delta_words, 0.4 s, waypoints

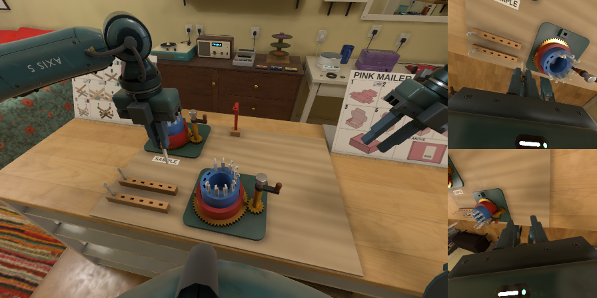R 330 266 308, -39 92 2, 91 38 -15, 34. L -143 278 323, 2 100 -1, 99 -2 -13, 9. Base. Head -6 43. Camera 510, 0 68 73, 100 0 0

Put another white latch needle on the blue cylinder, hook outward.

R right 0 ccw 1 L right 89 down 22 away 9 cw 30 tipright 1 close 9 B500500500 E501500
